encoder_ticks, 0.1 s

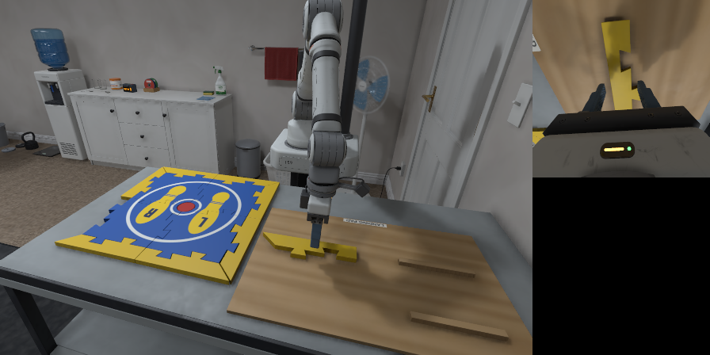R joints -12 41 97 -1 43 101, 614 116 60, 0 -1 -100, 100 2 0, 58. Torso joints 531. Base. Camera 1198 147 502, -86 -24 -45, -27 96 0
1911,2510,3150,2038,2535,3200,58,531,0,0,2048

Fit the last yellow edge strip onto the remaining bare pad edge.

1911,2515,3152,2038,2528,3203,58,531,0,0,2048
